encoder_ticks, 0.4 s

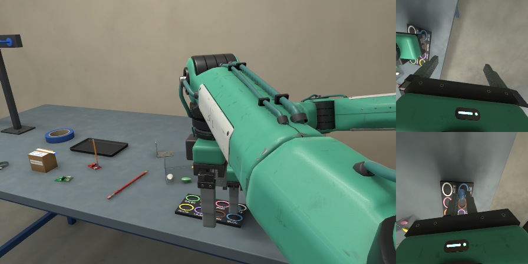R joints 72 33 -68 94 76 -101 51, 624 -158 40, 1 1 -100, -9 100 1, 18. L joints 97 13 -85 78 95 -98 65, 637 -2 162, 0 0 -100, 0 100 0, 110. Torso joints 564. Camera 559 426 454, 22 -91 -36, -97 -23 -4
2871,2423,1270,3118,2908,893,2631,18,3149,2201,1079,2936,3130,937,2791,110,564

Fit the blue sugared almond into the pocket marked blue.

2868,2422,1270,3120,2907,896,2634,17,3149,2201,1079,2936,3129,938,2792,110,564
